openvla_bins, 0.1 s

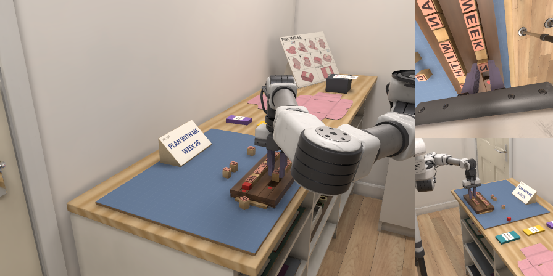R 183 88 984, 2 93 36, 87 16 -46, 19. Base. Camera 498, -2 -93 -36

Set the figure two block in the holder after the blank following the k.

128 130 128 128 128 128 0 128 128 128
